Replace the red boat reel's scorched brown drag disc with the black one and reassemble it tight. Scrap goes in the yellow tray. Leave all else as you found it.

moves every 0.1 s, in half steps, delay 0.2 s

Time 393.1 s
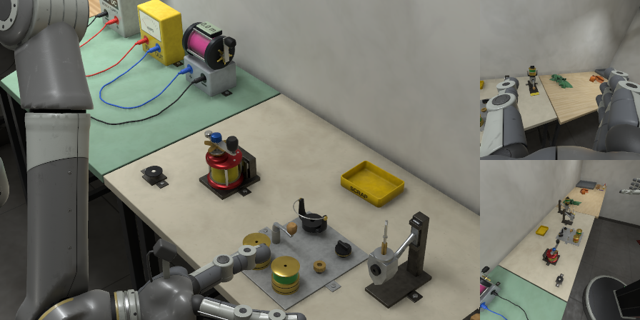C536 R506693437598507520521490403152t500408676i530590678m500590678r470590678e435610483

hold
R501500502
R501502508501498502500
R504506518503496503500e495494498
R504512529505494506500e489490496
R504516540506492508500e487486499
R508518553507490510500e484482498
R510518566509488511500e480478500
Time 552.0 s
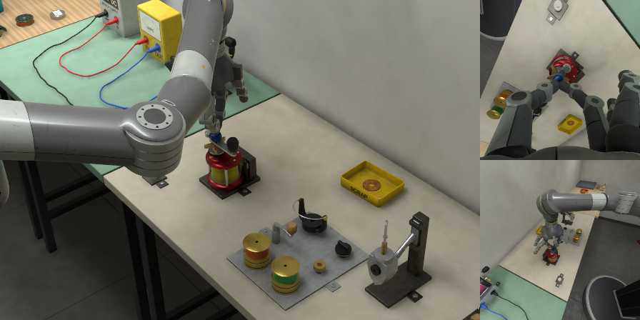C536 R479745617500600501499499600000t500487675i530611668m500507678r470610668e458691521

R500500500499496498500m500497499
Rt500501499
hold
R500508500
R500520500
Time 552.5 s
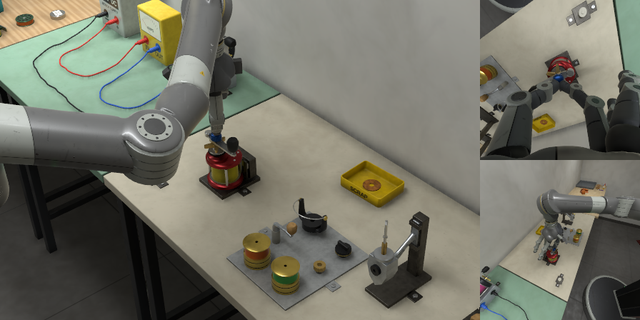C536 R479745617500600500486500599000t500487675i530611668m500507678r470610668e458692521

R500520500500532500500e500502500
R502514499498574501500t500503499m500497499r500501500e503488497
R504514498499596503500t500506498m500492497e506476495
R503514497501602502500t500506499m500494498e508468494
R503514497500604500500i500501499e507468490
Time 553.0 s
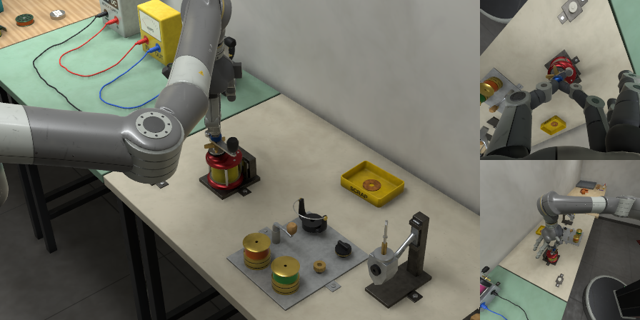C536 R479746617500600500522500598000t500486675i530611668m500506677r470611667e459688521

R503514497500604500500m500493498e506470493
R503514497500604500500t500506498m500492498e505468491
R502514495498604501500t500508498i500499501m500490498r500499501e504468494
R500514496499604503500t500509497i500497502m500490497r500497502e504468498
R498514496500604500500t500510497i500495503m500489496r500495503e503466497
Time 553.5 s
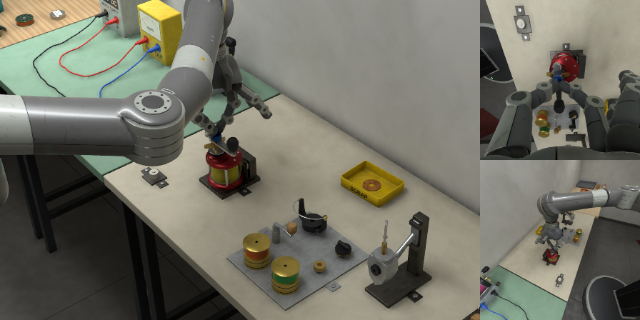C536 R480746616501600500594499535000t500486676i530611667m500506677r470611667e461678519

R498516495500604500500t500511496m500488495e502466495
R497516497498604501500i500495503m500486494r500495503e502464499
R497516497499602503500t500512495i500494503r500494503
R497516497501602502500t500513495i500493503m500484493r500494503e500462504
R496516500500604500500i500494503m500483492r500494503e499466507
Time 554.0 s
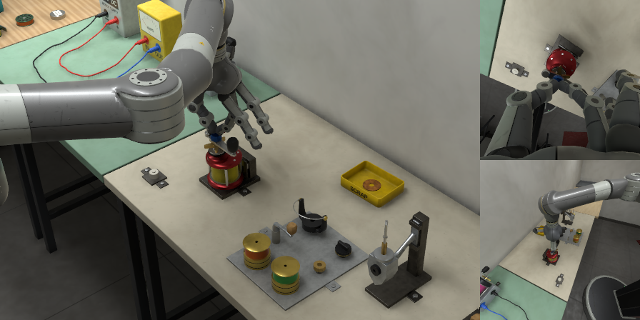C536 R480746615500600500575500434000t500486676i530604672m500506677r470604672e461666519

R496516500498604501500i500495503r500495503e497466508
R496516502499604503500e496462515
R496516502501606502500i500496502r500496502e495460513
R496516502500608500500e493460514
R497516503498608501500e491462519
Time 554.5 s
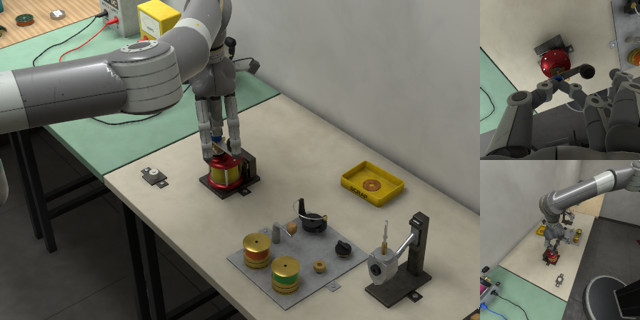C536 R479746615500600501485501401000t500487676i530597676m500506677r470597676e460653521

R497516503498608501500e490462522
R500516504500608500500e488460523
R500516504500608500500e486462524
R500516504500610500500e485464526
R502516504500610500500e484464529
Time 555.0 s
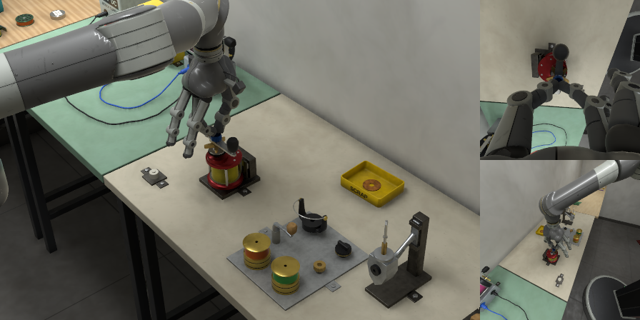C536 R478746615500600500408500462000t500487676i530595676m500506677r470595676e456641526

R502516504501608502500e483466531
R503514503501604502500e483468530
R503504503500568500500e488480518
R503494501498520501500
R499492498500462500500
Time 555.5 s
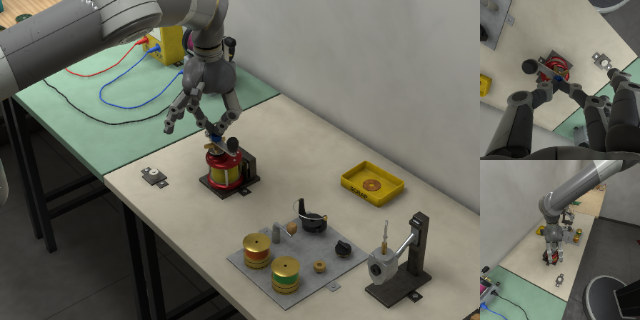C536 R478746616500600500413500549000t500487676i530595676m500505677r470595676e452631533

R498494496500416500500m500484493
R498498496500398500500t500512495e522540471
R501500497500394500500m500483492
R503502497500392500500e518546472
R501500497500392500500
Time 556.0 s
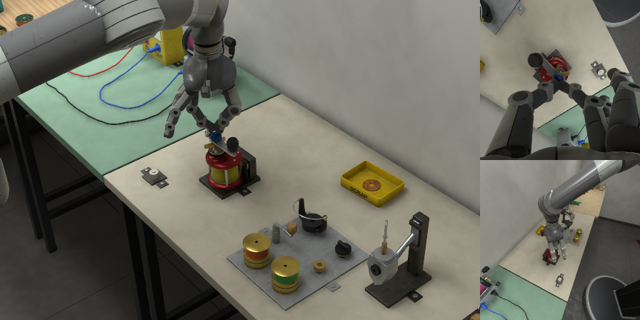C536 R478745616500600500402500480000t500488676i530595676m500506677r470595676e455638527

R501500497500394500500e514546478
R504500498500394500500t500506497i500493503m500491496r500494502
R504502498500394500500t500502499i500497501m500497499r500497501e512552484
R504502498500394500500i500506497m500498499r500506497
R503502501500396500500t500502499i500513494r500512494e508550488
